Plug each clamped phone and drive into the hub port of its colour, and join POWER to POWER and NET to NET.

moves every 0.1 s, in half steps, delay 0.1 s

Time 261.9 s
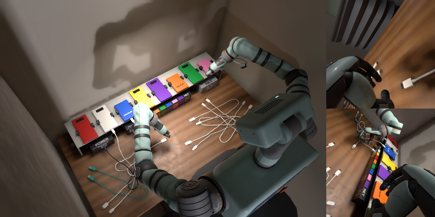C557 R569758464497600508406500467011t514522590i514556591m505537563e653727434 L508800405517595526418500557010t514477591i514444591m506463563e491760338

hold
L499506497500502500500t500503500i500497500
L500532493500510500500
L503558488500518500500
L505568486500520500500e518502512
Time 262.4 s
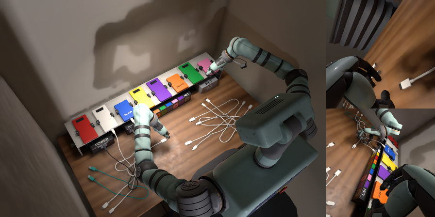C557 R569758464497600508406500467011t514522590i514556591m505537563e653727434 L508803404518595525420500560013t514479590i514442591m506463563e492760338

L502564487500518500500e513496513
L500548493502512501500e508496513
L499532497e504498508
L499518497e502498504
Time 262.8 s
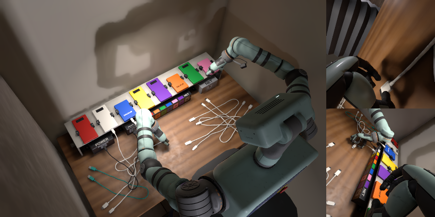C557 R569758464497600508406500467011t514522590i514556591m505537563e653726434 L508816402522595522429500570015t514480591i514442591m506463563e495760341

L501510498500500500500e502498504
hold
L499506497
hold
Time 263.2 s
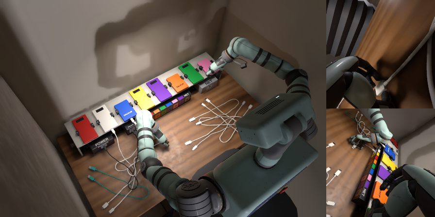C557 R569758464497600508406500467011t514522590i514556591m505537563e653727434 L508819402522595522429500570014t514480590i514442591m506463563e496760342

Li499500501
Lt500498500i500502501
Lt500495500i500504501
hold
Li501504501
Lt501498500i501504501
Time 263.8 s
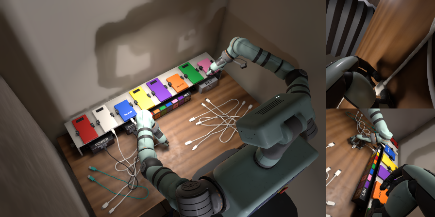C557 R569758464497600508406500467011t514522590i514556591m505537563e653727434 L508819402522595522429500570009t514476590i514444591m506463563e496760342

Li500504501
Lt500498500i500504501
Li500504501
Lt500498499i500503499m500500499
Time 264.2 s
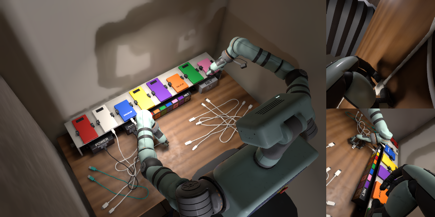C557 R569758464497600508406500467011t514522590i514556591m505537563e653727434 L508819402522595522429500570006t514474590i515447591m506463563e496760342

Lt501493497i501507497m500500497
Lt501489494i502511494
L498500499i502510495m500500497
L499494497t501489495i502512495m500500497
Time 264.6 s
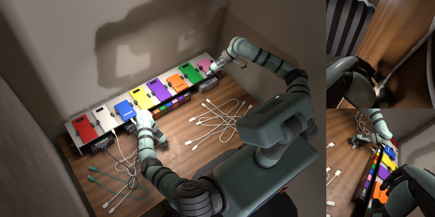C557 R569758464497600508406500467011t514522590i514556591m505537563e653727434 L508819402522595522429500570005t515473589i515448590m506463560e496760342

L501480498t501491497i502510496
L501472498t500495498i501507497m500500497
L499482497t500497499i501505498
L501494498m500500497
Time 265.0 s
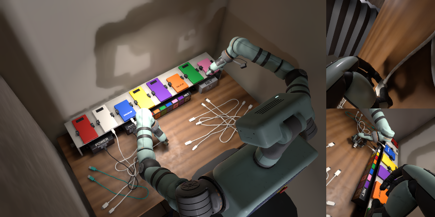C557 R569758464497600508406500467011t514522590i514556591m505537563e653726434 L508814402521595522429500570005t515473590i515448591m506463557e494760341

hold
Lt500495498i501506497m500500498
L499500497
L501486498500492500500
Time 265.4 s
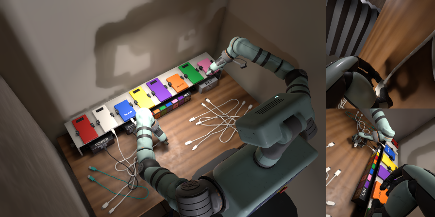C557 R569758464497600508406500467011t514522590i514556591m505537563e653726434 L508814402522595522429500570005t515473590i515448591m506463554e494760341

L503470502500482500500m500499499
L514454512500468500500
L526448522501454498500
L537462535501446498500t500494498i501507497
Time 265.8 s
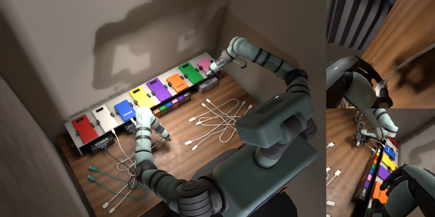C557 R569758464497600508406500467011t514522590i514556591m505537563e653726434 L510806404517595526417500556005t515473590i515448591m506462553e491760337

L547482544500442500500t501493497i502508496
L555492550500440500500t501491497i502509495
L556498553501440498500t501490496i502511494e528516502
L554500552503442499500t501489495e517506504
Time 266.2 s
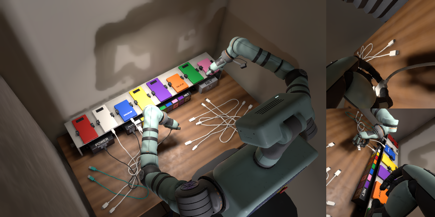C557 R569758464497600508406500467011t514522590i514556591m505537563e653726434 L521801415504595530401500514005t515473590i516449591m506462553e495764336

L554502552502442501500t501488494i502513493e505496511
L547510556502442501500e499488519
L535522558503442499500e501482527
L515534556503448499500e510484528
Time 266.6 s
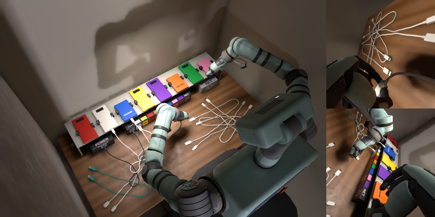C557 R569758464497600508406500467011t514522590i514556591m505537563e653727434 L531803427490595529405499470005t515473590i515449592m506462553e497763339

L498544549502460501500e525492527
L491538535500472500500
L489526519502484501500
L493514507
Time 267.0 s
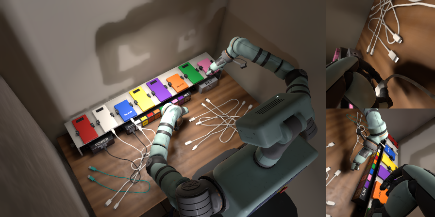C557 R569758464497600508406500467011t514522590i514556591m505537563e653726434 L531810437483595525417500445005t515473590i515449592m506462553e501761344

hold
Lt501491497i502509495
Lt500495498i501506496m500500499
L497502501
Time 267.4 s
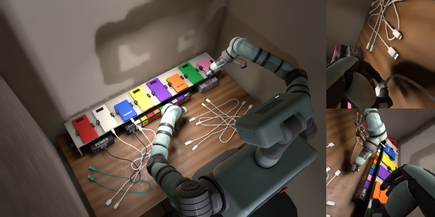C557 R569758464497600508406500467011t514522590i514556591m505537563e653726434 L530811437482595526417500444005t515473590i516449592m506462553e502761345

L482502502499500497500
L466502504499500494500i501506497
L464502507499500494500
L469502510499500494500
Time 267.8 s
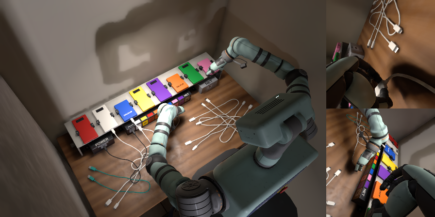C557 R569758464497600508406500467011t514522590i514556591m505537563e653726434 L525811438485596525417502444005t514474590i515449591m506462552e501760345

L478500511
L489500509
hold
hold
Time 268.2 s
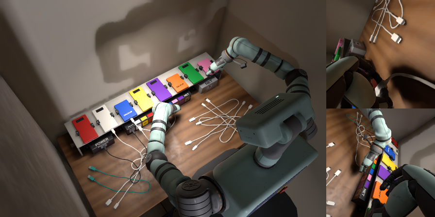C557 R569758464497600508406500467011t514522590i514556591m505537563e653726434 L521812441487596525417503444005t514474590i515449591m506462552e500758348

hold
L498500499
L497500501
L496500502
L495500504
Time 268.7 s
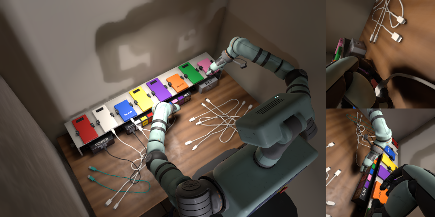C557 R569758464497600508406500467011t514522590i514556591m505537563e653726434 L521811441487596525417503444005t514474590i515449591m506462552e501757348

L498500503
L499502502
L497502501501500498500
L496500499
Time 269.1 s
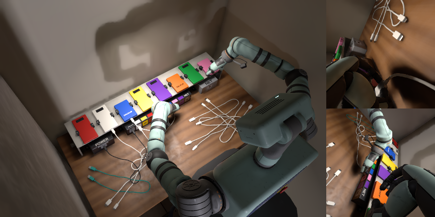C557 R569758464497600508406500467011t514522590i514556591m505537563e653726434 L520811442487596525417503444005t514474590i515449591m506462552e501756349

Lt501493498i501508496m500500501
L499502502t501492497i502509495
Lt501491496i502510494
Lt501489496i502511494
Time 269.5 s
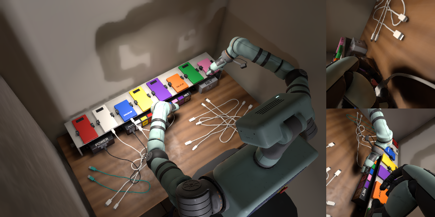C557 R569758464497600508406500467011t514522590i514556591m505537563e653726434 L520811443488596525417504444005t515474590i515449591m506462553e501756350

Lt501488495i502512493
Lt501487494
hold
Lt500489495i502511494
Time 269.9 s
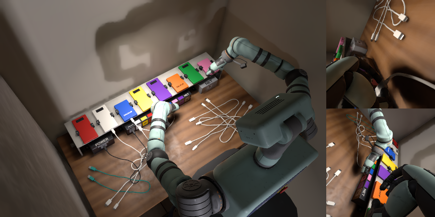C557 R569758464497600508406500467011t514522590i514556591m505537563e653726434 L520811443488596525417504444005t515474591i515449591m506462553e501756350

Li502510494
L498500499500502500500t502483491i504516489
L497500501500504500500t503475484i505522482
L496502502500504500500t504474483i506523481
L493502503500504500500
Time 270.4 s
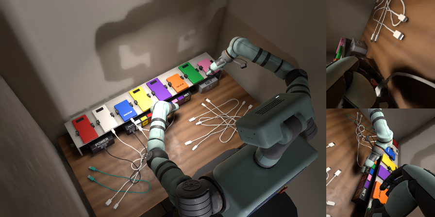C557 R569758464497600508406500467011t514522590i514556591m505537563e653726434 L520811443488596525416504445005t515473591i515449591m506462553e501756350

L495502504500504500500
L493504503500504500500t503474482
L492502504500504500500
L489500505500504500500
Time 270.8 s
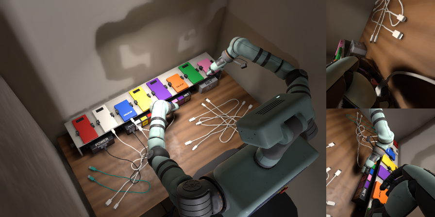C557 R569758464497600508406499467011t514522590i514556591m505537563e653726434 L519811443489596526415504448005t516473591i515449591m506462553e502755352

L490500508
L492502509
L493504507
L491506506
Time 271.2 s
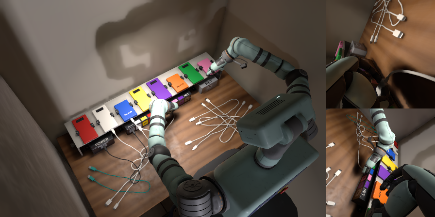C557 R569758464497600508406499467011t514522590i514556591m505537563e653726434 L519811444489596526413504450004t517473591i515449591m506462553e503753353

L488506507
L488504507
L487504505
hold
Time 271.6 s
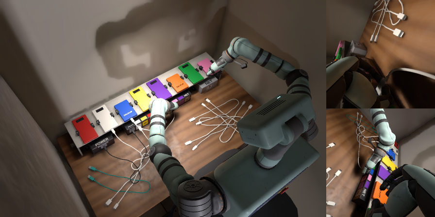C557 R570757464497600508406499467011t514522590i514556591m505537563e653726434 L519811445489596526413504450004t518472591i515448591m506462553e504752354

hold
R498504489503490499500i500501500 L490504500t500483490i503516490
R499510473504478501500 L491504499t500497499i501503499
R491524450503466502500 L495504497t500501500i500499500
R479536428505456503500 L496504495t500502500
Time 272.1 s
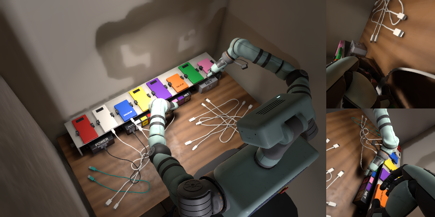C557 R570758461496599510409500459011t514522590i514556591m505537563e654727434 L518811445489596526413504450004t519472591i515448591m506462553e503753354

R469546418507452505500 L496500495498500503500t499503500i499498500
R463552416507452505500 L499494494495500507500t500504500i500498500
R458554416504456505500 L501480488495498504500t498505500i499497499m500501503
R455556416504458505500 L499462480497496501500t497504500i499497499m500500505
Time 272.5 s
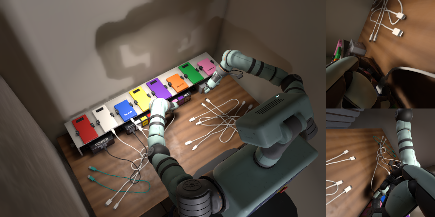C557 R563768445489599512429500430012t514522590i514557591m505537563e649735433 L518810444487596524413501450008t518474590i515444592m506462553e502753353

R457556417504458505500 L490438462497494498500i499499500m500500505
R458556416503456507500 L472420445495490497500t498501500m500500505
R457556417503456507500 L450420435495490497500m499501504
R456556419503458507500 L432430429493490495500t499500500m499501504
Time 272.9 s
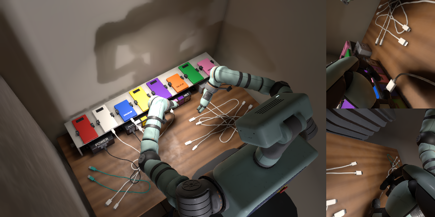C557 R553780426481598509456500410012t514522590i514557591m505537563e639746430 L515797436486597521416500445013t515478590i514443592m506462558e491754345

R458556420503456507500 L420440429495490494500
R460556424502454508500 L415444430495490494500
R466552436502454508500 L413448429493490495500
R476546450500456507500e450526473 L413448429495490497500
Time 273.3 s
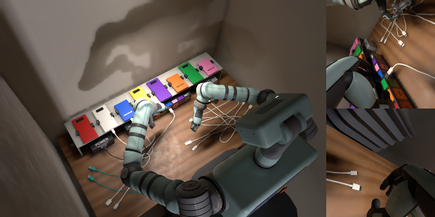C557 R543793409474596503489500401012t514522590i514557591m505537563e626754425 L499783421488598517421500439012t515478590i514443592m505464562e476751330

R489532470501466506500 L413448429495490497500
R496518488499480504500 L413446429493490495500
R501508496501490503500 L413446429493490495500
R501502498 L415448430493490495500
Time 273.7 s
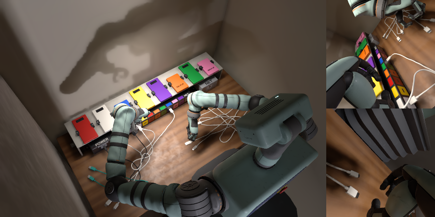C557 R540800401469595495515499401012t514522590i514557591m505537563e618758421 L479771405489599512426500433012t515478590i514443592m505464562e464743315

L420452436495490494500
L430458443496490495500
L451470459495490497500
L473482476495490497500
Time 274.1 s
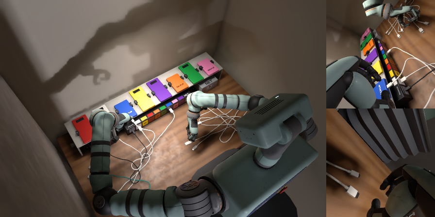C557 R539800401469595495517500401012t514522590i514557591m505537563e618758421 L462760391492599508432500427012t515478590i514443592m505464562e458733303

L488492489
hold
hold
L503502499
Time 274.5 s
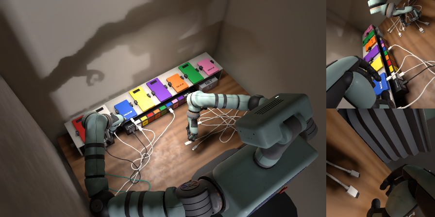C557 R539800401469595495516500401012t514522590i514557591m505537563e618758421 L458757388493600505435500424012t515478590i514443592m505464562e457731300

hold
hold
R504502501
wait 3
R507532497
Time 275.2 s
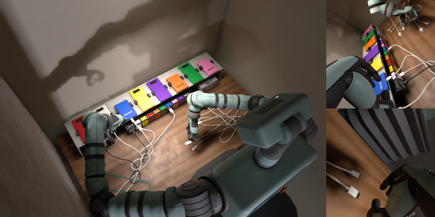C557 R540800401469595495516500401012t514522590i514557591m505537563e618758421 L458758388493600505435500424012t515478590i514443592m505464562e457731300

R512562493
R513568492501500498500
R512562493
R508548496500498500500
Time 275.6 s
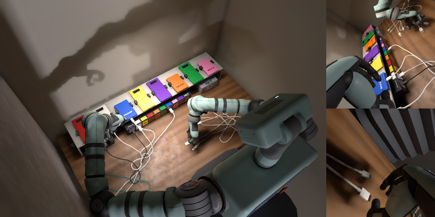C557 R542811400470595495516500401012t514522590i514557591m505537563e619762417 L458758388493600505435500424012t515478590i514443592m505464562e457731300

R504532498
R503520499
R501512498
R501506498
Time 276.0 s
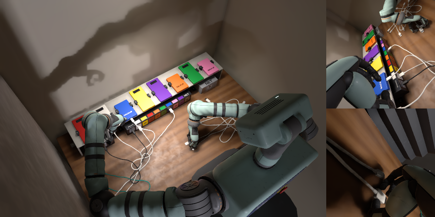C557 R543818400470595494517500402012t514522590i514557591m505537563e619765414 L458758388493600505435500424012t515478590i514443592m505464562e457731300

Rt500499500
hold
Ri500501501
Rt500502500i500498501
Rt500504500i500496501
hold
Rt500504501i500496501
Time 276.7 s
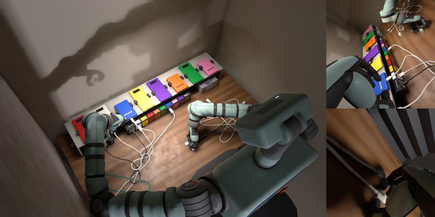C557 R542819400470595495517500402010t514523590i515555591m505537563e619765414 L458758388493600506435500424012t515478590i514443592m505464562e457731300

Ri500496501
Rt500501500i500500501
Rt501502498i501496498m500500499
Rt501507496i502492496m500500497
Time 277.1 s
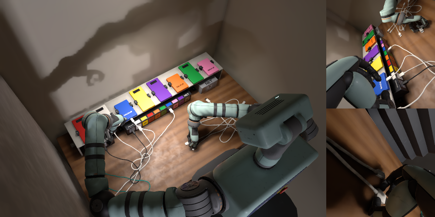C557 R543818400470595495517500402006t514526591i515553592m505537563e619765414 L458758388493600506435500424012t515478590i514443592m505464562e457731300

Rt501510494i502488494
R503498499t501510495m500500497
R503492499t501510496i502488495m500500497
R500480500t501509496i502490495
